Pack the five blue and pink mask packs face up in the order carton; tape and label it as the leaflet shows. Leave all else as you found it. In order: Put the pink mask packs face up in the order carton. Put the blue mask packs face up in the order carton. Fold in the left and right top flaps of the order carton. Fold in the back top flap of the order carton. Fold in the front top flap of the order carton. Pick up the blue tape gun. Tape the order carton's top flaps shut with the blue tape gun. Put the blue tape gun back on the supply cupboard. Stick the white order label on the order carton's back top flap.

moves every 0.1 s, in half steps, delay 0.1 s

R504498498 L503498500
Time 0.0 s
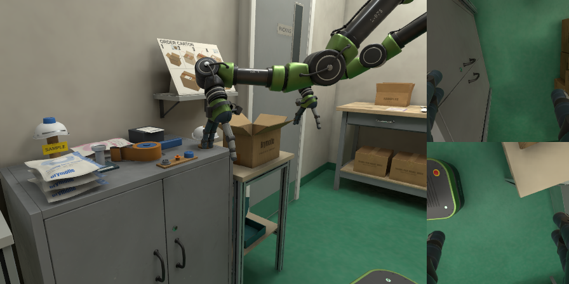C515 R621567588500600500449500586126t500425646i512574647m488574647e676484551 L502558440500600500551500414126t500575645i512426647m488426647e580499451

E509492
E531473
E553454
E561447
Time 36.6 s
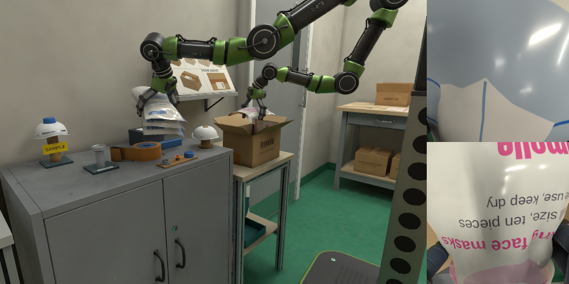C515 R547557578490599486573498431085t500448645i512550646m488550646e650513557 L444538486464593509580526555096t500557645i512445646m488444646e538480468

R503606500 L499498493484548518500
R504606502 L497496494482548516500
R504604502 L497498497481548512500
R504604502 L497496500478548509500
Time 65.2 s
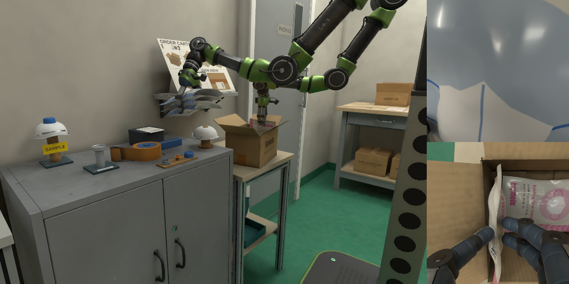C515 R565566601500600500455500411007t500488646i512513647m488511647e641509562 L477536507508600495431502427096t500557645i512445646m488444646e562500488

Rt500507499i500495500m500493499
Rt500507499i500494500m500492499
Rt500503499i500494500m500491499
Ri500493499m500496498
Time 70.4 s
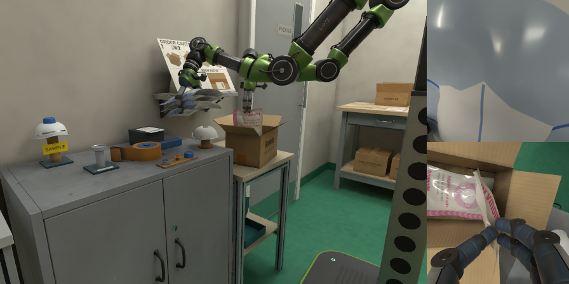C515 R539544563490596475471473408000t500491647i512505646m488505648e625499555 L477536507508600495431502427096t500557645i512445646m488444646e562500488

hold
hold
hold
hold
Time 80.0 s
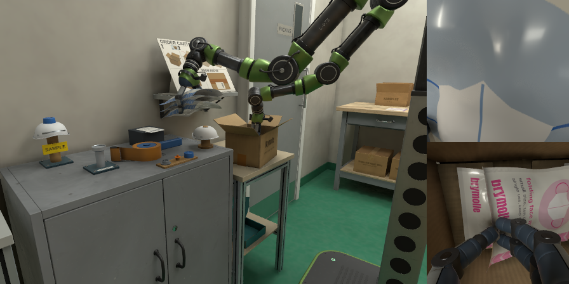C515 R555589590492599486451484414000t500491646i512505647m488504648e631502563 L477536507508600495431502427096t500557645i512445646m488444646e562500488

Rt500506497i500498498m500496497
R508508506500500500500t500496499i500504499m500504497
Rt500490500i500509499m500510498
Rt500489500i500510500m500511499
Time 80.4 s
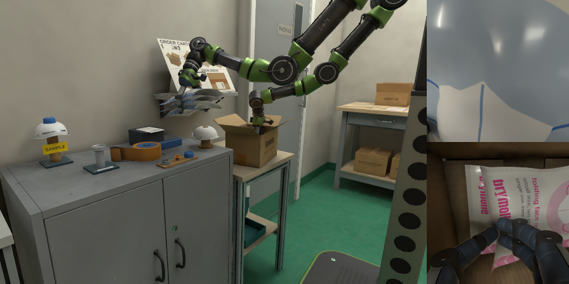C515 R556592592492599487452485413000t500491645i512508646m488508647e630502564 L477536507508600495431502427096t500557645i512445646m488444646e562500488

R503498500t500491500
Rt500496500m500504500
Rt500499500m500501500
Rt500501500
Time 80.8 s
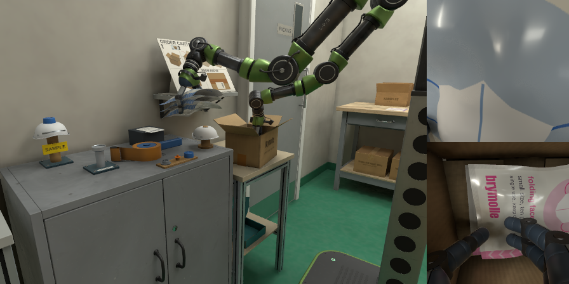C515 R556592592492599487452485414019t500481645i512516646m488517646e630502565 L477536507508600495431502427096t500557645i512445646m488444646e562500488

hold
Rt500501500
hold
R503496500
R503490500
R504480499
R503470497
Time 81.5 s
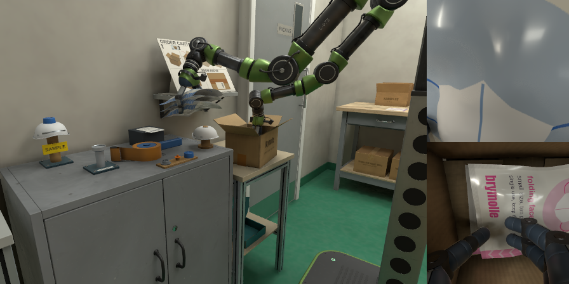C515 R556592592492599487452485414018t500482645i512517646m488517646e630502565 L477536507508600495431502427096t500557645i512445646m488444646e562500488

R501462499
R501454499
R504446499t500499500
R504424499496500501500
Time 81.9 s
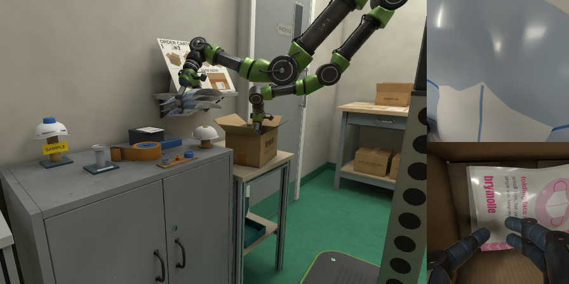C515 R556586592492599487452485414018t500482645i512517646m488517646e633504564 L477536507508600495431502427096t500557645i512445646m488444646e562500488

R506404503493500504500i500501500m500501500
R512390513488500505500
R522386526484502509500
R532390547477504513500
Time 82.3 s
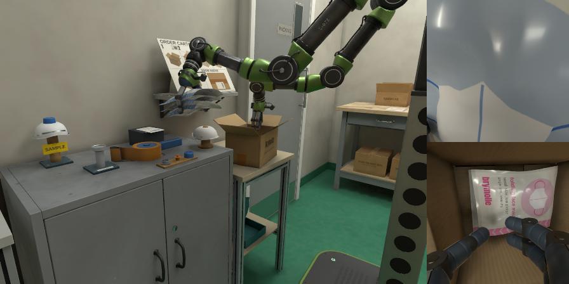C515 R557571593490598483452480414019t500481645i512517646m488518647e637506564 L477536507508600495431502427096t500557645i512445646m488444646e562500488

R541400563473508514500
R543420564473508514500
R538442552478506512500
R524464532486502508500
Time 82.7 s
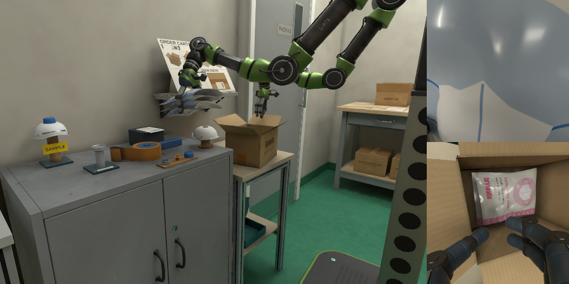C515 R562555602481594470451465420020t500481645i512518646m488518647e642508569 L477536507508600495431502427096t500557645i512445646m488444646e562500488

hold
hold
hold
hold
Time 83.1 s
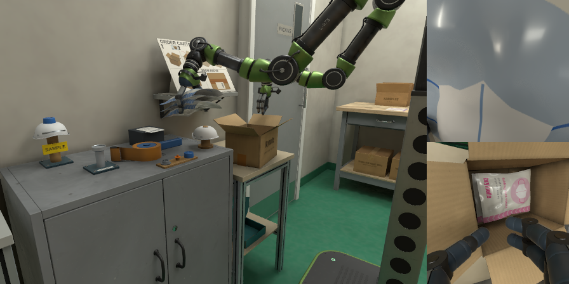C515 R564552604479592466452460422020t500481645i512518646m488518647e644509571 L477536507508600495431502427096t500557645i512445646m488444646e562500488

hold
hold
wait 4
R501496507493518510500t500501500i500499500m500499500 L515498513500508500500
R502494514485536519500t500503499i500498499m500498499 L524498526500516500500
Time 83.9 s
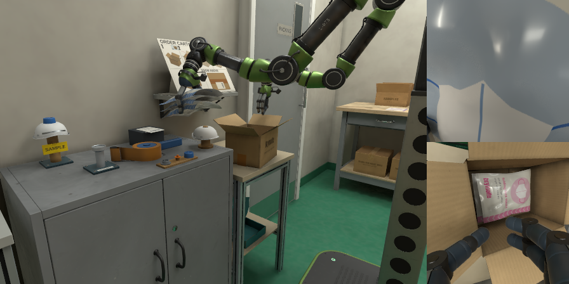C515 R564552604479591466452460422020t500481645i512518646m488518647e644509571 L477536507508600495431502427096t500557645i512445646m488444646e562500488

R502492523475558532500t500503500i500497500m500497500 L535498538500522500500
R502490526469572540500t500502500i500498500m500498500 L541498544499524499500
R502488528464580541500t500502501i500498501m500498501 L547500551500528497500
R503488527460584537500t500501500i500499500m500499500 L552500556500530497500
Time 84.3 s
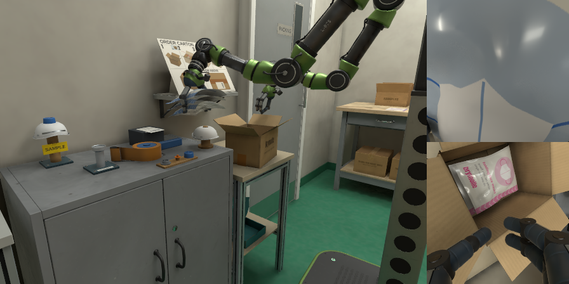C515 R563551608452581466439441446015t500484645i512515646m488516646e650511572 L482536513508600494423502436096t500557645i512445646m488444646e565502489

R505488528456586529500t500505498i500496499m500496499 L554500559500534497500
R506490527452588522500t500505500i500495500m500495500 L556500560500534497500
R507490529450588516500 L557500562500534497500
R510492526447586511500i500496500m500496500 L557502562501534499500
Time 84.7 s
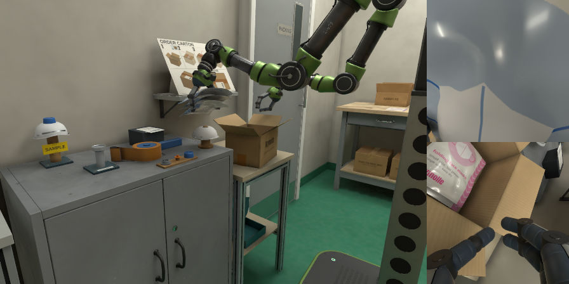C515 R563549613426564479436423494006t500488645i512512646m488512646e659514571 L490536522508599492413503451096t500557645i512445646m488444646e571505491

R513490526443584506500t500504500i500495500m500495500 L557500559501536499500
R517492528441584500500t500505500i500495500m500495500 L557500559501536499500
R520490531438582497500t500505500i500495500m500495500 L558500560501536499500
R523492531437580493500t500502499i500498499m500498499 L557500559501534499500
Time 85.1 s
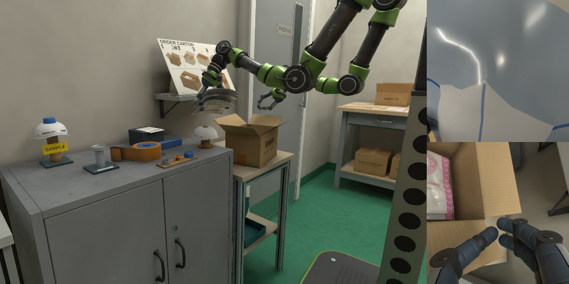C515 R564547618418557498449428547000t500493645i512507647m488507647e664516569 L500537532507599491405504470096t500557645i512445646m488444646e577507492

R524492532435578492500t500506497i500495498m500495498 L550500552500530500500
R526492531437574490500t500507497i500494498m500494498 L542498543500526500500
R524492526445564491500 L534498534500522500500
R519494521456548494500t500502500i500499500m500499500 L530498527501518499500
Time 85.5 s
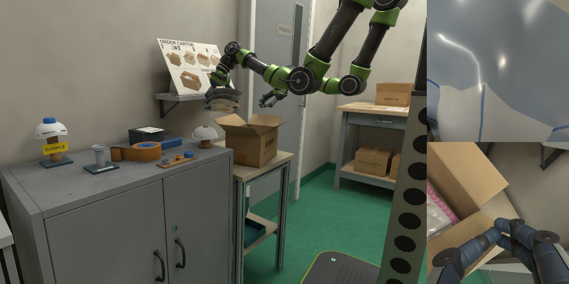C515 R568546623423562512476454586000t500496644i512504646m488504646e666516570 L507537541506599490401504487096t500557645i512445646m488444646e582509494

R512496510473530498500 L521498516
Ri500499499
R503498500t500502499m500498499
hold
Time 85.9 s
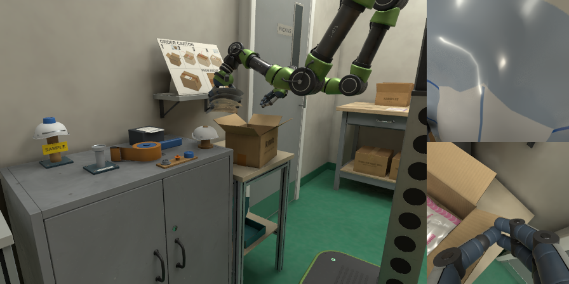C515 R570546626426566515491469595000t500495645i512505646m488505646e667516570 L510537543506599490400505493096t500557645i512445646m488444646e584510494

hold
Ri500498499 L501498499
hold
L500500497
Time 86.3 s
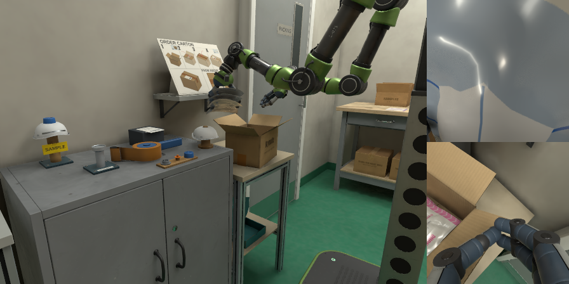C515 R570546626426566515492469595000t500495645i512504646m488504646e667516570 L510537544506599490400505493096t500557645i512445646m488444646e584510494

L499500499
hold
hold
hold
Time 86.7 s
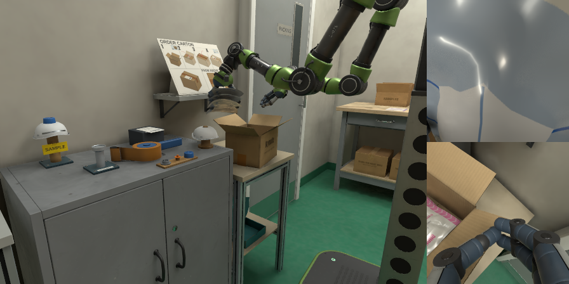C515 R570546626426566515491469595000t500495645i512504646m488504646e667516570 L510537544506599490400505493096t500557645i512445646m488444646e584510494

hold
hold
hold
hold
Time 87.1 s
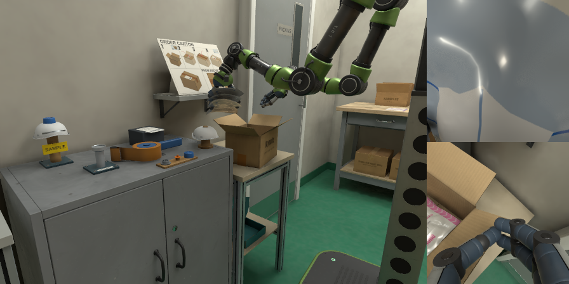C515 R570546626426566515491469595000t500495645i512504646m488504646e667516570 L510537544506599490400505493096t500557645i512445646m488444646e584510494

B500494505
B500482516
B500467529
B500457537
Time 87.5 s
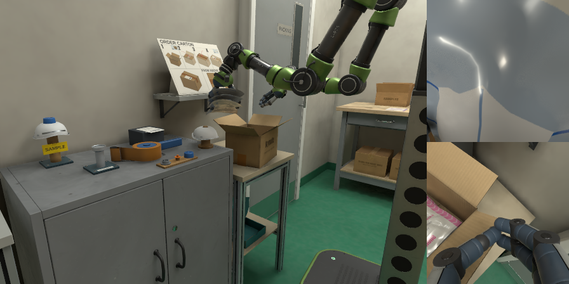C515 R568545625426566513488468594000t500495645i512504646m488504646e667516572 L511538541506599490401505490096t500557645i512445646m488444646e586510495

L511494509 B500454539
B500460534
B500473523
hold
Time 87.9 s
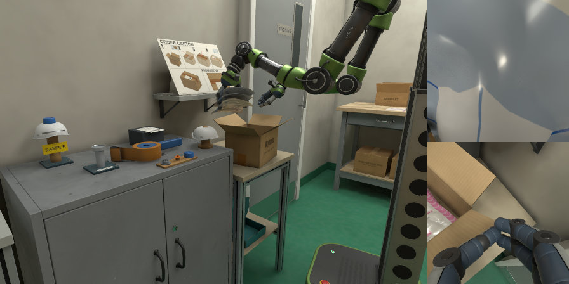C515 R568546631425565505479469593000t500495645i512504646m488504646e670516587 L520537542507599490402504479096t500557645i512445646m488444646e597510501

hold
hold
hold
hold
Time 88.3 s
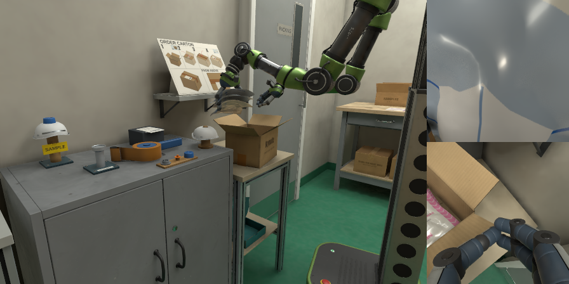C515 R565546629425566505478468592000t500495645i512504646m488504646e670516589 L518538538508599491403505478096t500557645i512445646m488444646e599510501

hold
hold
hold
hold
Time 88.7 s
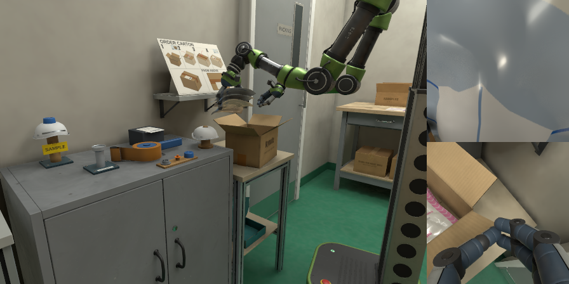C515 R567546631425566504478469592000t500495645i512504646m488504646e670516589 L519537541507599491402505478096t500557645i512445646m488444646e599510502

hold
hold
hold
hold
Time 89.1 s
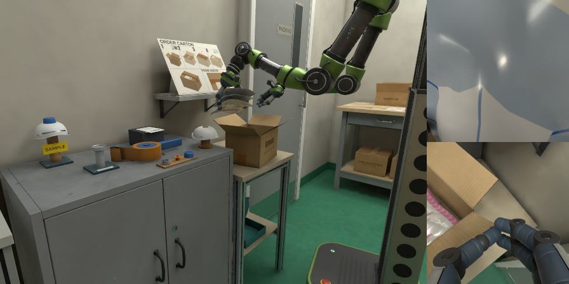C515 R566546630425566504478468592000t500495645i512504646m488504646e670516589 L518537540507599491402505478096t500557645i512445646m488444646e599510502

hold
hold
hold
R508500504484512491500 L511498512500508500500
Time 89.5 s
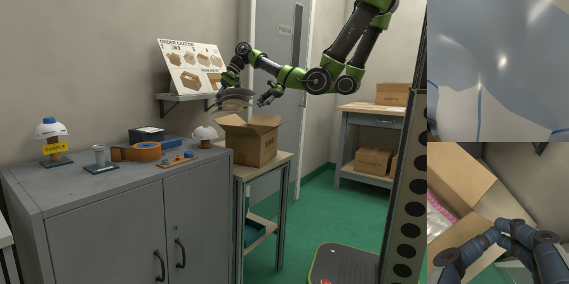C515 R566546630425566504478469592000t500495645i512504646m488504646e670516589 L519537540507599491402505478096t500557645i512445646m488444646e599510502

R518504512466526482500 L523500526500516500500
R527508522446542474500 L533500541501522502500
R535512530431554467500 L537500547501526502500
R536514528422558464500 L543500553501530502500
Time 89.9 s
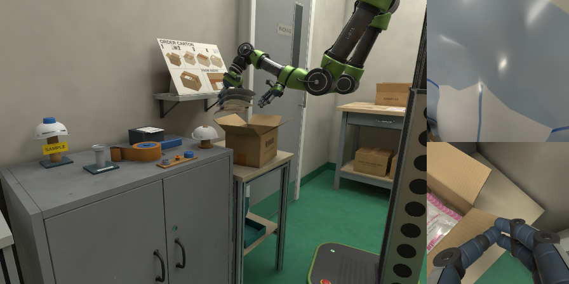C515 R569547632432573502491489599000t500495645i512504646m488504646e669516591 L522538544506599490401505487096t500557645i512445646m488444646e600510502

R534518525418558462500 L548502559500532500500
R531524517417558460500 L551504564500536500500
R527528511416556458500 L551504564500536500500
R524532503415552457500 L551504564501538502500
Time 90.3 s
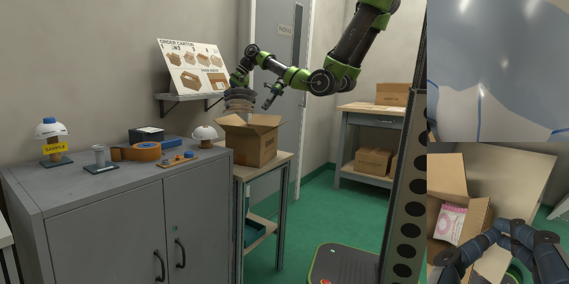C515 R574551636447583485526533591000t500495645i512504646m488504646e667514596 L529538554504599489400504505096t500557645i512445646m488444646e604511504

R522536497413550458500 L552506566501538502500
R519538492412550461500 L554508565501538502500
R517540489412550461500 L554510565503536501500
R513540484411548462500 L553510563503536501500
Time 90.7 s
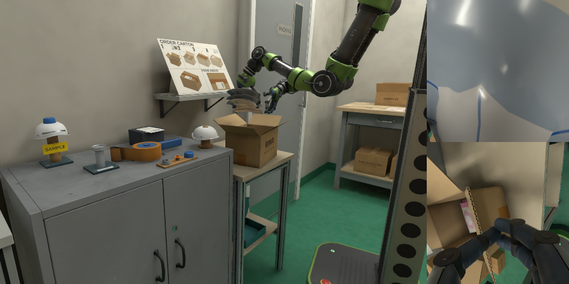C515 R578557635458580457558560555000t500495645i512504646m488504646e666512601 L538540565500599488404503527096t500557645i512445646m488444646e608512505

R511542480411548462500 L550510563504534502500
R509542477409546463500 L544508554504530502500
R509540477412546463500 L538508544504526502500
R508532480425538469500 L531506535504522499500
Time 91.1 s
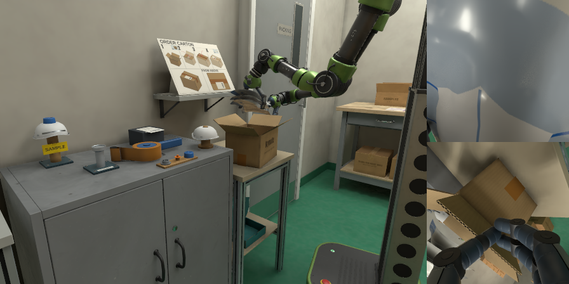C515 R579563632458559431579561503000t500495645i512504646m488504646e665511605 L546542575497599490410502544096t500557645i512445646m488444646e612512506

R505524482443530476500 L526504528504518499500
R504514488467520487500 L517502518503512501500
R502506492484510494500 L510500508
hold
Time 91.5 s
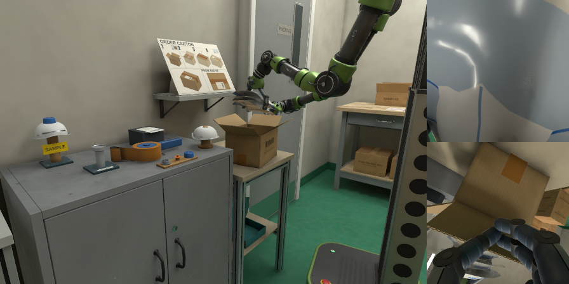C515 R580567629452541423584546473000t500495645i512504646m488504646e666510606 L550543580496600492415501552096t500557645i512445646m488444646e613513507

hold
hold
hold
hold
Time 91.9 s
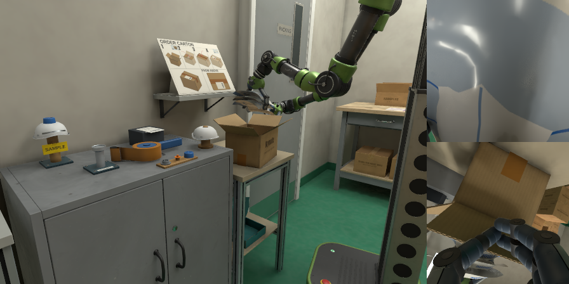C515 R580567629452540422584546471000t500495645i512504646m488504646e666510606 L550543580496600492415501553096t500557645i512445646m488444646e614513507

R502498496
R501498494
hold
hold
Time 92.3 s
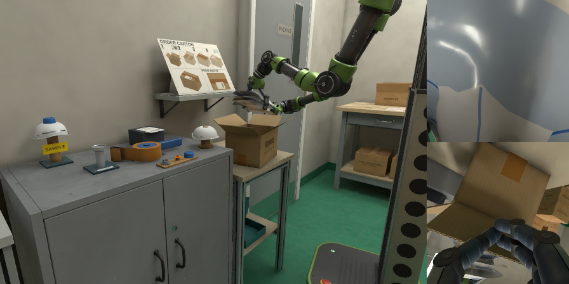C515 R580567629452541422584546472000t500495645i512504646m488504646e666511605 L550543580496600492415501553096t500557645i512445646m488444646e614513507

hold
hold
hold
hold
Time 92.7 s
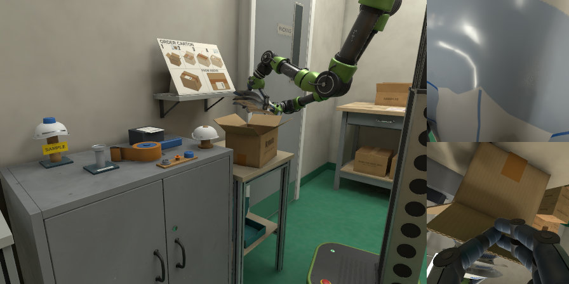C515 R580567629452541422584546472000t500495645i512504646m488504646e666511605 L550543580496600492415501553096t500557645i512445646m488444646e614513507

hold
hold
hold
hold
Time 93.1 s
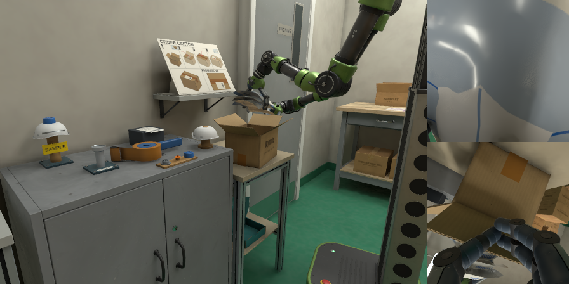C515 R580567629452541422584546472000t500495645i512504646m488504646e666511605 L550543580496600492415501553096t500557645i512445646m488444646e614513507

hold
hold
hold
hold
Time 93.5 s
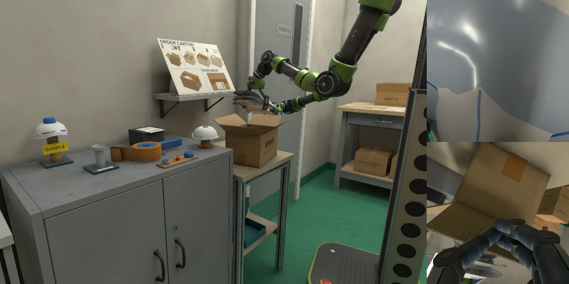C515 R580567629452541422584546472000t500495645i512504646m488504646e666511605 L550543580496600492415501553096t500557645i512445646m488444646e614513507

hold
hold
hold
hold
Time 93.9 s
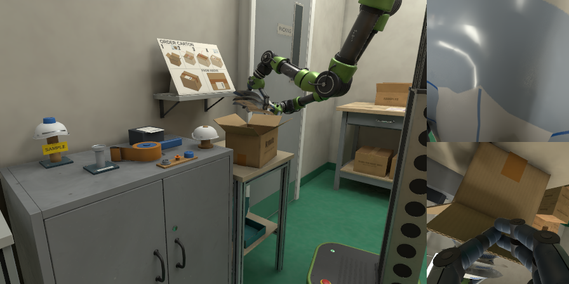C515 R580567629452541422584546472000t500495645i512504646m488504646e666511605 L550543580496600492415501553096t500557645i512445646m488444646e614513507

hold
hold
hold
hold
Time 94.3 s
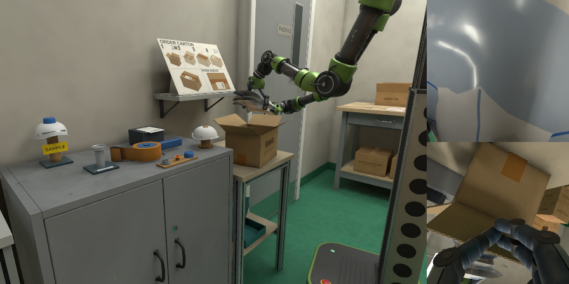C515 R580567629452541422584546472000t500495645i512504646m488504646e666511605 L550543580496600492415501553096t500557645i512445646m488444646e614513507

hold
hold
hold
hold
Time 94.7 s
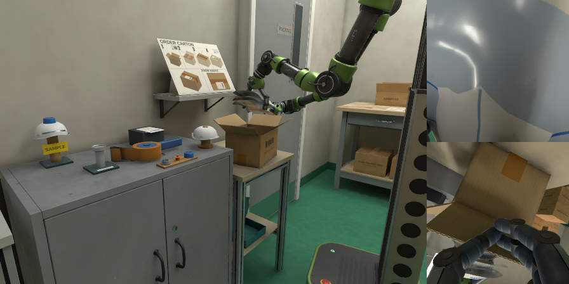C515 R580567629452541422584546472000t500495645i512504646m488504646e666511605 L550543580496600492415501553096t500557645i512445646m488444646e614513507

hold
hold
hold
hold
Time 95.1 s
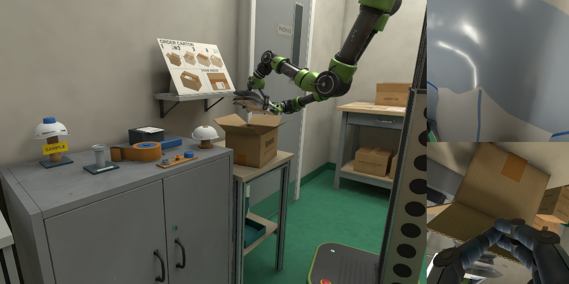C515 R580567629452541422584546472000t500495645i512504646m488504646e666511605 L550543580496600492415501553096t500557645i512445646m488444646e614513507

hold
hold
hold
hold
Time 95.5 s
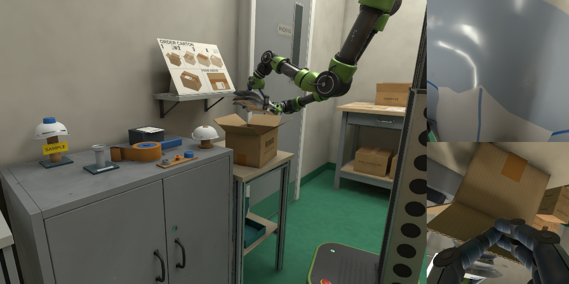C515 R580567629452541422584546472000t500495645i512504646m488504646e666511605 L550543580496600492415501553096t500557645i512445646m488444646e614513507

hold
L496524491
L493552486
L491582484499500498500
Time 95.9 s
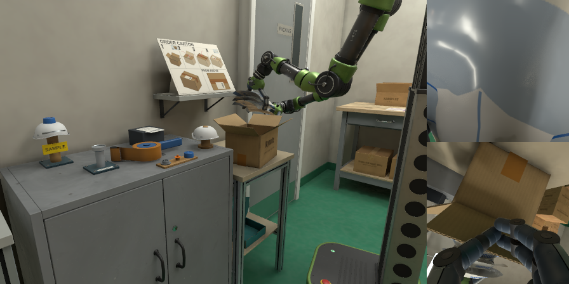C515 R580567629452541422584546472000t500495645i512504646m488504646e666511605 L549544580496600492415501553096t500557645i512445646m488444646e614513507

L494594487
L496600491
L500600493
L502600496
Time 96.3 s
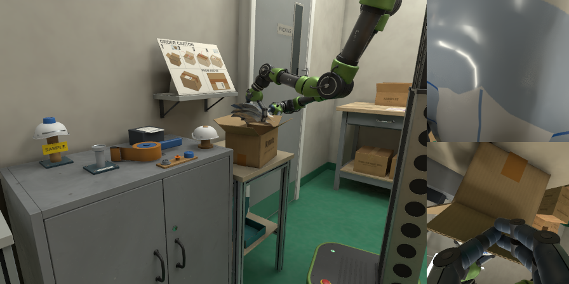C515 R580567629452541422584546472000t500495645i512504646m488504646e666511605 L548560578497600491415502553096t500557645i512445646m488444646e615514504

L502598496
L503598498
L501598497503500501500
L499592498
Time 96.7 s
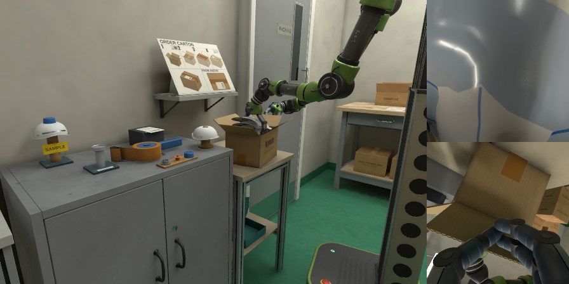C515 R580567629452541422584546472000t500495645i512504646m488504646e666511605 L548576578497600491415502553096t500557645i512444646m488444646e615514503

L497582499
L496568501
L494556502
L492540503
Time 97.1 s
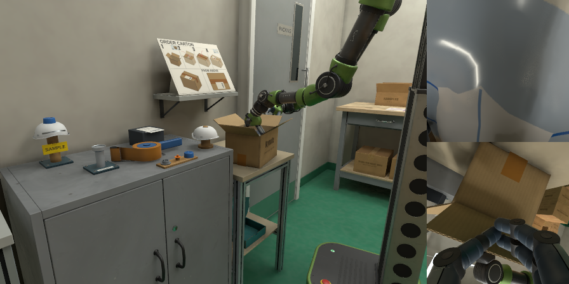C515 R580567629452541422584546472000t500495645i512504646m488504646e666511605 L547590578497600491415502553096t500557645i512444646m488444646e614513505

L494530502m500503501
Lt500500501i500499501m500499501
Lt500508501i500492501m500493501
Lt500512501i500488500m500489500
